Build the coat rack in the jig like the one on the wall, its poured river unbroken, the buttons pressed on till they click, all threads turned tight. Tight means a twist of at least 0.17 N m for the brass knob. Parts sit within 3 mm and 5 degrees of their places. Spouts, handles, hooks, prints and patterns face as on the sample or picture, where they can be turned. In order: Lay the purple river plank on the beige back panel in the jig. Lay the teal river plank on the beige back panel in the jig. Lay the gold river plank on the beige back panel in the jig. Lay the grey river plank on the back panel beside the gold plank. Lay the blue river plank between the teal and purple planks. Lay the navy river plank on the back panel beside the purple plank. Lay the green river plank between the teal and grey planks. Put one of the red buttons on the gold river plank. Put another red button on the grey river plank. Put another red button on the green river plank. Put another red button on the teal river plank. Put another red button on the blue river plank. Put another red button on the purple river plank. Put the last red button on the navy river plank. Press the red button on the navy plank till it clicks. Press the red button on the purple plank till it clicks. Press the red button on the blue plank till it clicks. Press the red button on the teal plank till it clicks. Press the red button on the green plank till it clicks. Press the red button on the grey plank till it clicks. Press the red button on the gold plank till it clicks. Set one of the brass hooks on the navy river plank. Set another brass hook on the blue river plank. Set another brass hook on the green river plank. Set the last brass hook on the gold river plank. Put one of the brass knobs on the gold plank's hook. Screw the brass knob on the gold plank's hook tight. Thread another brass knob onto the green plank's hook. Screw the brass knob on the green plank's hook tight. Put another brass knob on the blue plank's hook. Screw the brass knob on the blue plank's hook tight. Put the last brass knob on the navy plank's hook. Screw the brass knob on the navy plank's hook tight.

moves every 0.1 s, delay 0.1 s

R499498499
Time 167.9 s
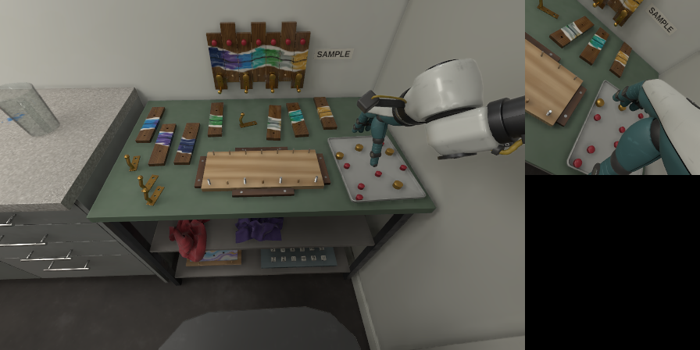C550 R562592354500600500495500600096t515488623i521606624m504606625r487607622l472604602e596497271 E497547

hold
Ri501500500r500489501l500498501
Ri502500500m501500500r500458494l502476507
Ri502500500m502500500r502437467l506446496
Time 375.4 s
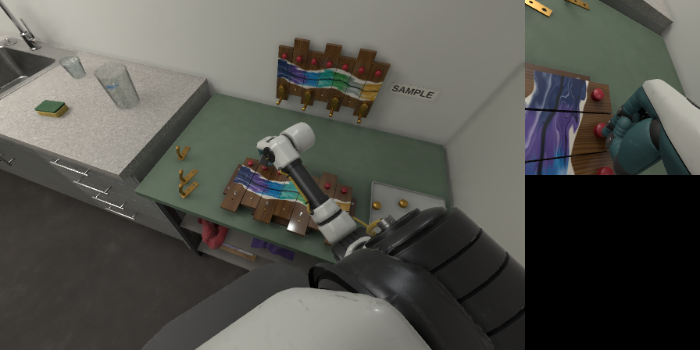C554 R503656376500600501436500577000t521544580i518545624m506544574r490540566l478539560e552625288 E469554

R502511502
Ri499503501
Ri499505502
Ri499506502
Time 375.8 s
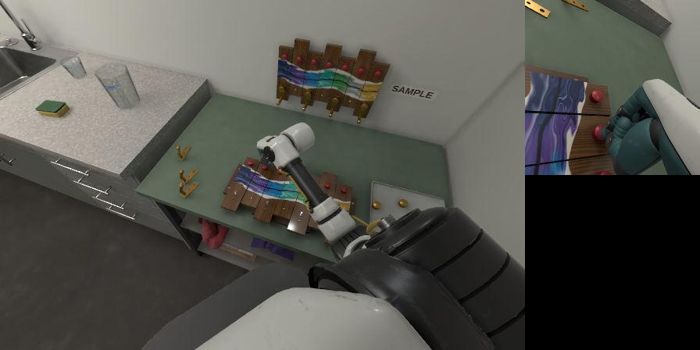C554 R503656378499600501436498577000t521544580i518542622m506544574r490540566l478539560e552625290 E469554

Ri499507503
Ri498511504
R502507498i498511504
R502500495i498510503
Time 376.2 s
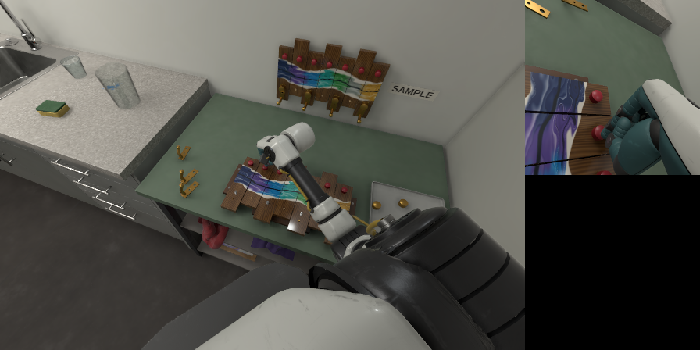C554 R503656378499600501436499577000t521544580i518542623m506544574r490540566l478539560e552625290 E469554

R501499495i498511503
R500501497i498507502
R502497497i498506502
R509486495i498507502
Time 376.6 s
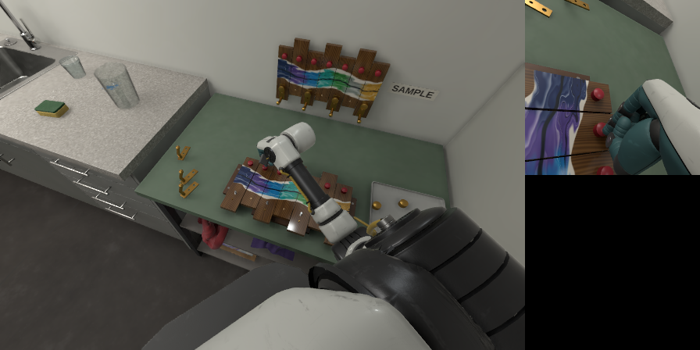C554 R503656376500600500436500577000t521544580i517549624m506544574r490540566l478539560e553625288 E469554

R519483492i499504501
R528489489i501496499
R527500488i501493498
R520506491i501495499
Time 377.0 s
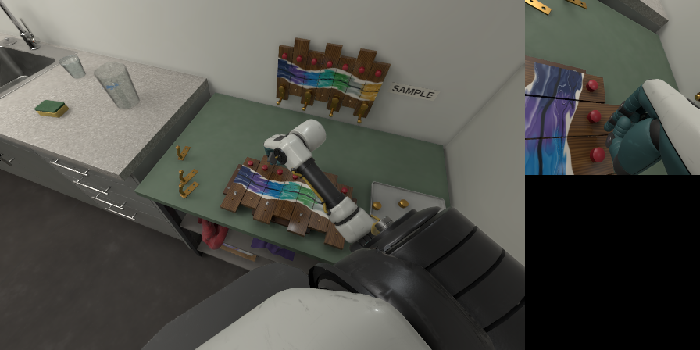C554 R512652372501600500436500577000t521544580i517552626m506544574r490540566l478539560e569620286 E469554

R509508495i500497499
R502509499
R500508501
R500508503
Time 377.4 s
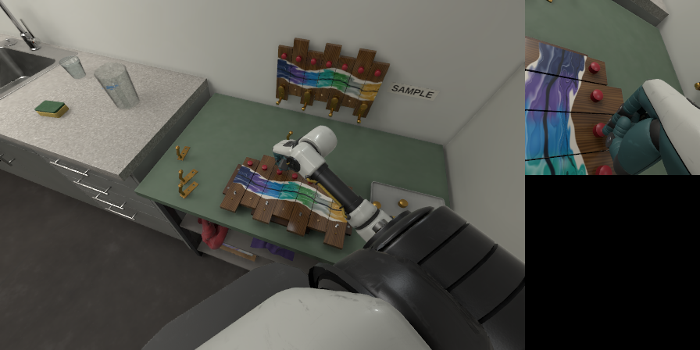C554 R516655371500600500436500577000t521544580i517548625m506544574r490540566l478539560e572619285 E469554

R501509503i500499500
R501511502
R502511501i499503501
Ri499506502
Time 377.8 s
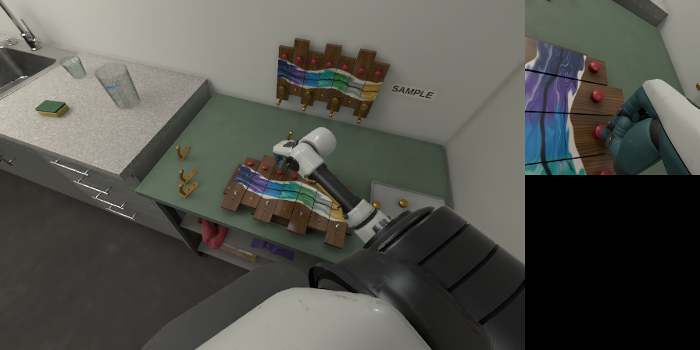C554 R516656373499600501436499577000t521544580i518541622m506544574r490540566l478539560e571619286 E469554

Ri499508503
Ri498511504
hold
R503509498i498512504
R502503497i498513504
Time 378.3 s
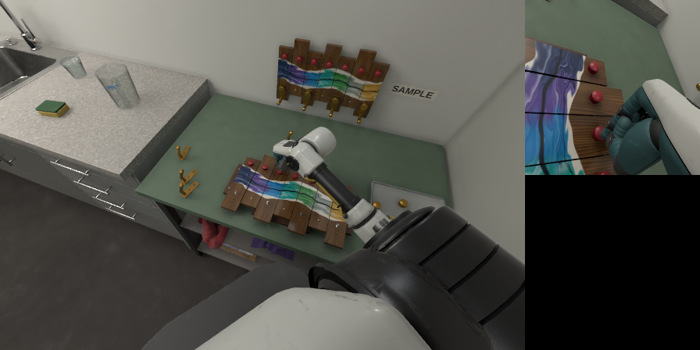C554 R516656373499600501436499577000t521544580i518541622m506544574r490540566l478539560e572619286 E469554

R502498495i497513504
R501499496i497513504
R500500498i497513503
R505492496i499506502
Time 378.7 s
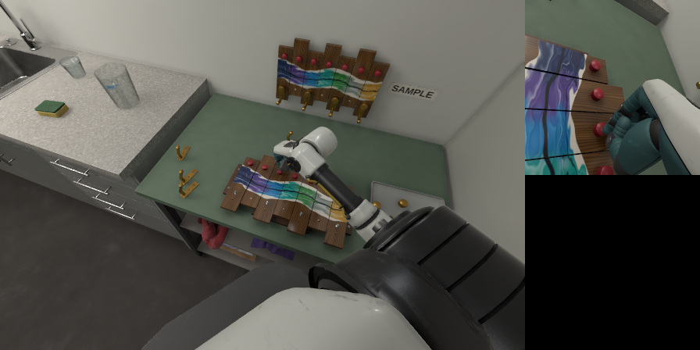C554 R516656371500600500436500577000t521544580i517550625m506544574r490540566l478539560e573619285 E469554

R513483494i499505501
R523486491i501495499
R529495488i501493499
R523504489i501494499
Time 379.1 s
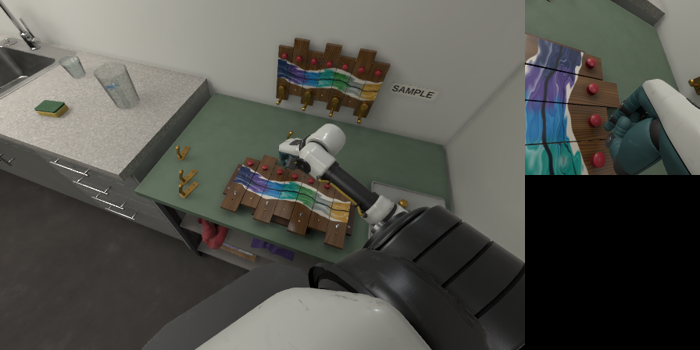C554 R524652368501600500436500577000t521544580i516553626m506544574r490540566l478539560e590605285 E469554

R514507493i501496499
R505509498
R500509500i500499500
R498508502
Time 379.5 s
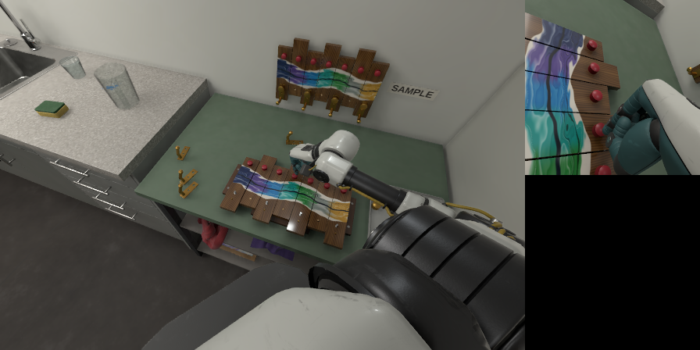C554 R529654366500600500436500577000t521544580i517549625m506544574r490540566l478539560e594601285 E469554

R500508503
R502509503
R502511502i499503501
R503511501
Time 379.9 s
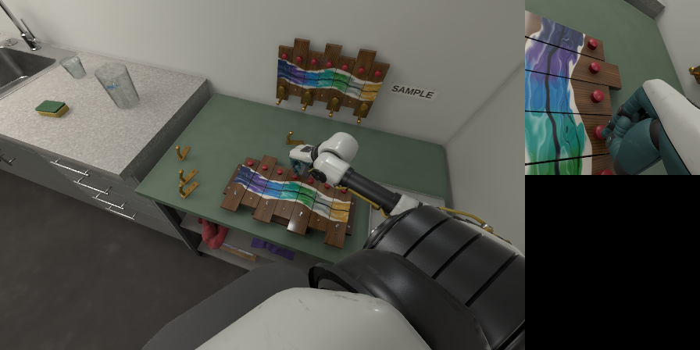C554 R529656367500600501436499577000t521544580i518543623m506544574r490540566l478539560e592604285 E469554

hold
Ri499507503
Ri498508503
R504510499i498510504
R503506498
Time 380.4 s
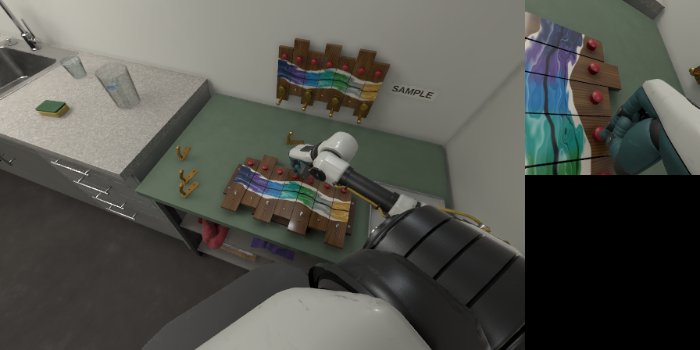C554 R529656368499600501436499577000t521544580i518541622m506544574r490540566l478539560e592604285 E469554

R503500496i498511504
R502499495i498514504
R500503497
R501499498500502499500i498510502
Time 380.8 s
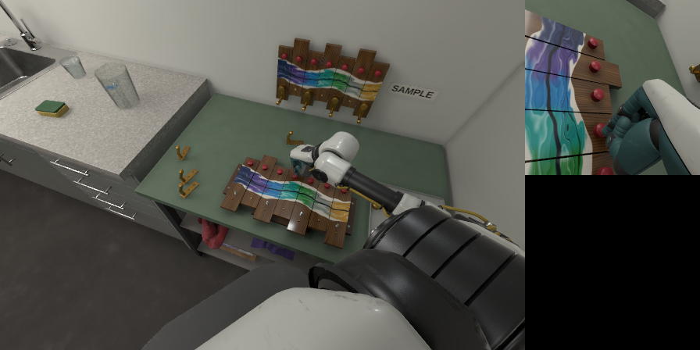C554 R529656366500600500436500577000t521544580i517548624m506544574r490540566l478539560e593602284 E469554

R503488498500507499500
R507482497500513500500i498509502
R511485494500521500500i500499500
R515493491500525500500i501496499
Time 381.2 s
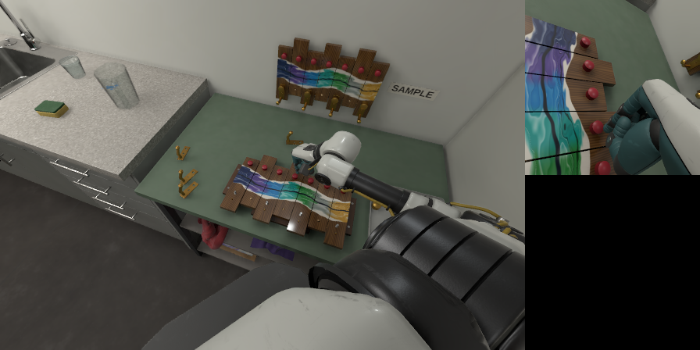C554 R532651365500600500447500585000t521544580i516553626m506544574r490540566l478539560e599595284 E469554

R516499491500528500500
R515502492500526500500i500497499
R513505493500524500500
R510505494500519500500i500499500
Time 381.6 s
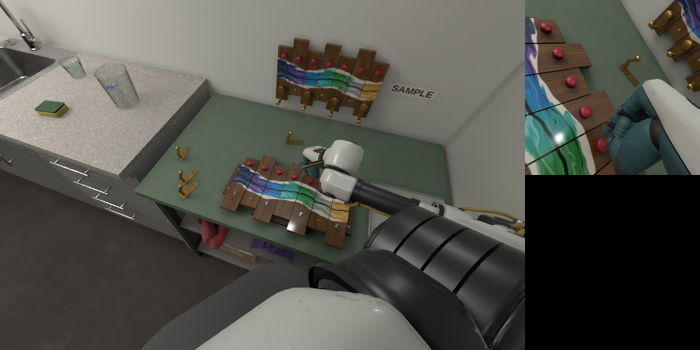C554 R539651362500600500482500598000t521544580i517548625m506544574r490540566l478539560e599598279 E469554

R507506496500514499500
R504506498500509499500
R502507500
R501508501
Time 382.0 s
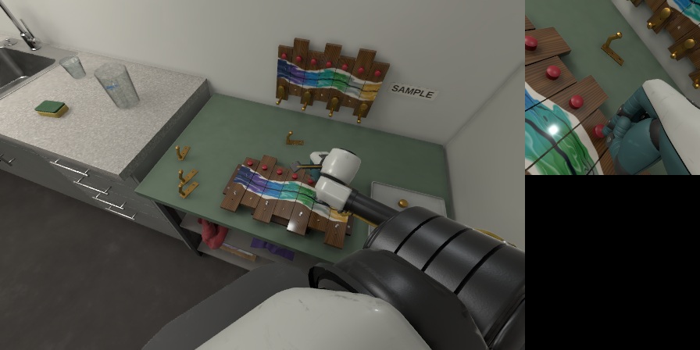C554 R542654360500600500500500600000t521544580i517547624m506544574r490540566l478539560e595604274 E469554

R501508502
R501508501
R502510501
R502511501i500503501
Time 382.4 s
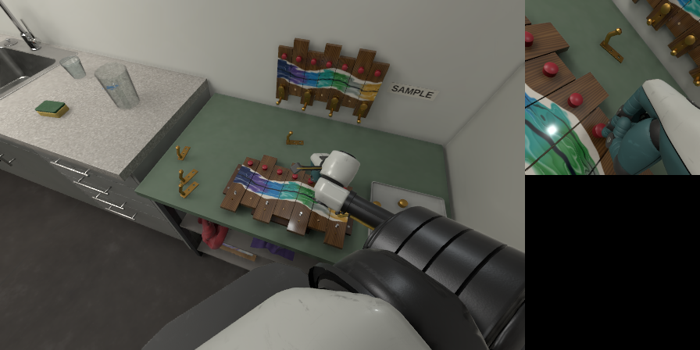C554 R542656361500600501500499600000t521544580i518544623m506544574r490540566l478539560e594605274 E469554

R502511500
Ri499504501
Ri499505502
Ri499506502
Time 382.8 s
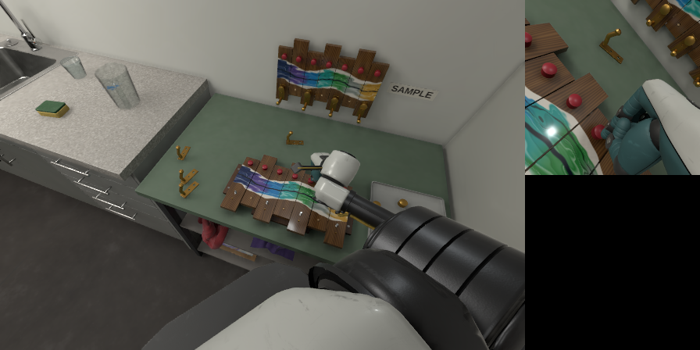C554 R543656363500600502500498600000t521543581i518542622m506544574r490540566l478539560e594605275 E469554

R501509498i499507502
R499503496i498508503
R497498495i498509503
R497500497i498508503
R498502498499501500500i498509503
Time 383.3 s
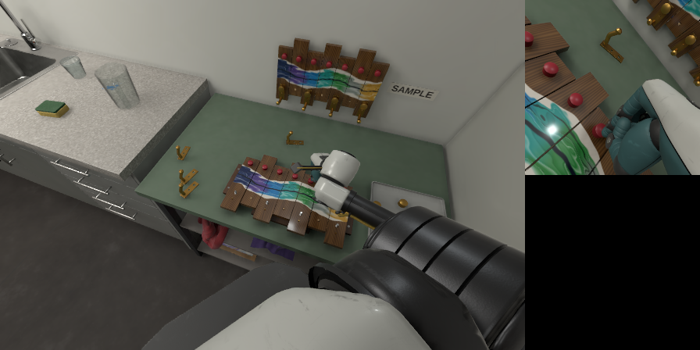C554 R542656361500600501500499600000t521544581i517546624m506544574r490540566l478539560e594605274 E469554

R501493498499504500500
R504484497500509500500i498509502
R508483496500517500500i500501500
R512489493500524500500i501497499
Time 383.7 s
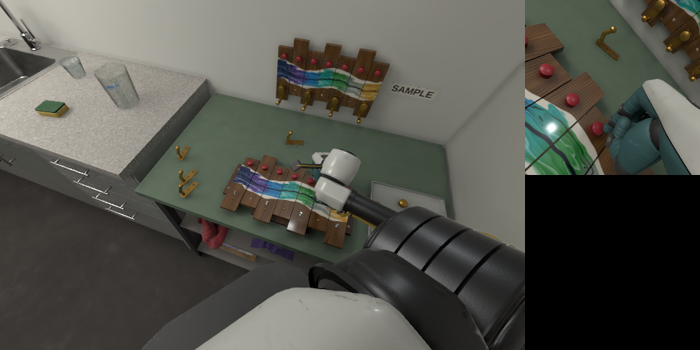C554 R544652360500600501509499600000t521544580i516552626m506544574r490540566l478539560e597602276 E469554

R515496493500527500500i500497499
R515500493500527500500i500501500
R514504493500525499500i500502501
R511505494500521499500i500502501
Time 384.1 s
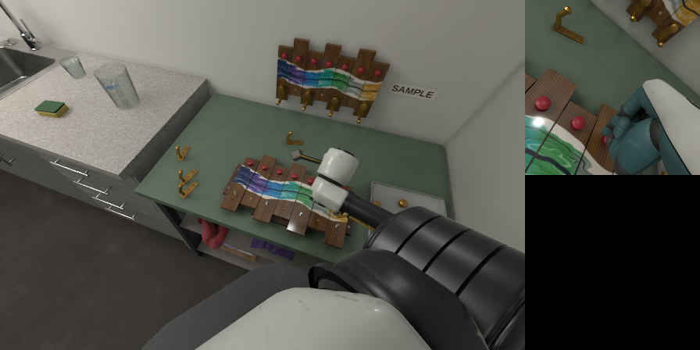C554 R550651357499600500542500591000t521544580i517547624m506544574r490540566l478539560e593606273 E469554

R508506496499516499500
R506505498500511500500i499500500
R503507499500506500500
R501508499
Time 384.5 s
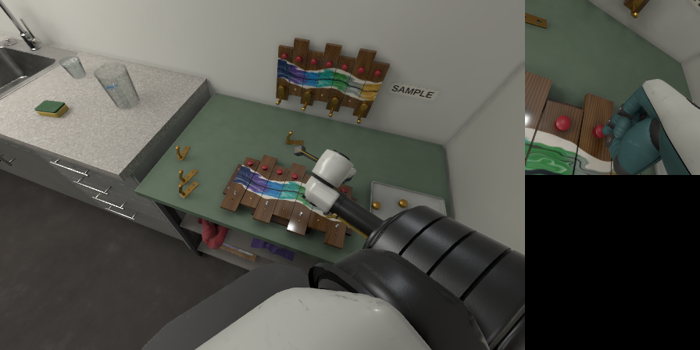C554 R554654355500600501564500577000t521544580i517548625m506544574r490540566l478539560e587613271 E469554

R501508500
R502507500
R502509499i500501500
R502511498
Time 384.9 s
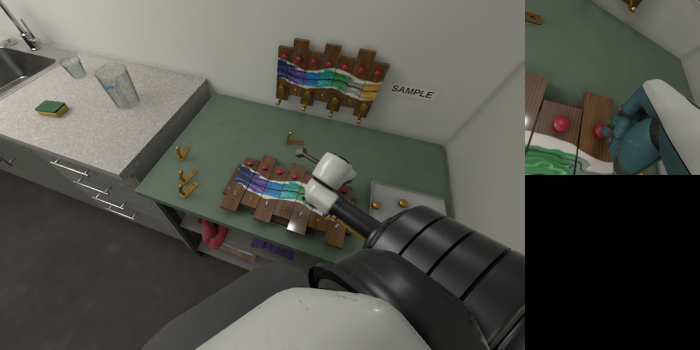C554 R555656356500600502564499577000t521544580i518545624m506544574r490540566l478539560e587613270 E469554

R502511498
R501511497i500502501
hold
Ri499504502
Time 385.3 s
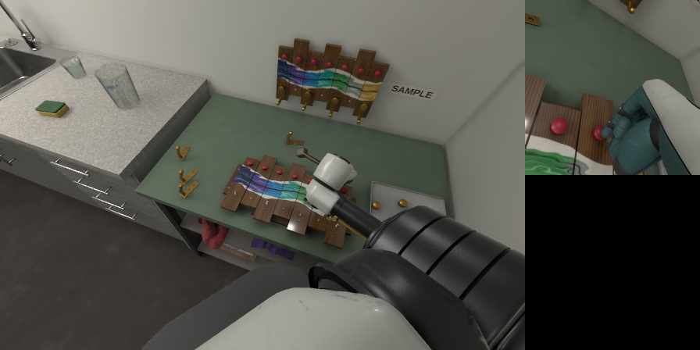C554 R556656356500600502564498577000t521544580i518543623m506544574r490540566l478539560e587613271 E469554

Ri499505502
R498507496i498507502
R496500497i498508503
R496498498
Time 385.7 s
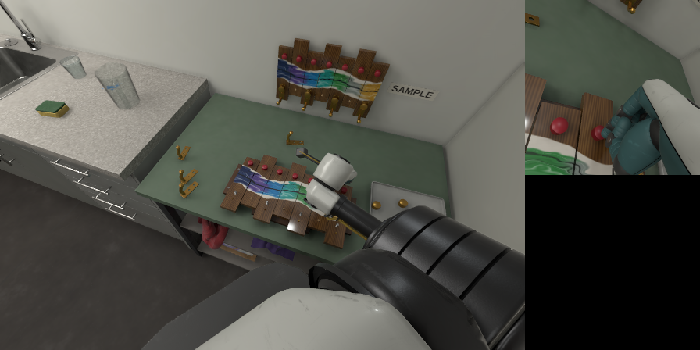C554 R555656356500600502564499577000t521544580i518545624m506544574r490540566l478539560e587613271 E469554

R497499499i499507502
R502495498500504499500
R510485495500510500500i499506502
R518483492500515500500i500502501
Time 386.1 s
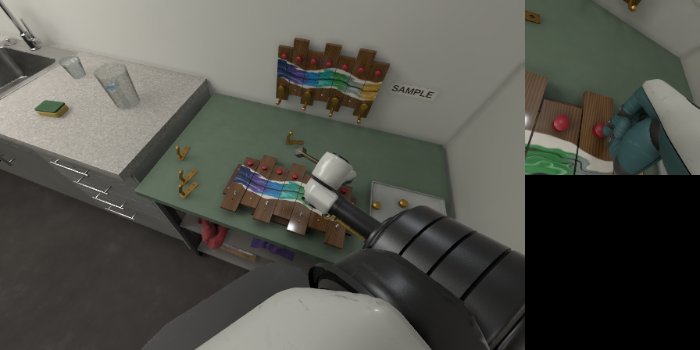C554 R556655355500600501567499574000t521544580i517549625m506544574r490540566l478539560e589611272 E469554

R524490490499520500500i500499500
R523501491499519500500i500497499
R516506493500514499500
R509508496500509499500i500499500
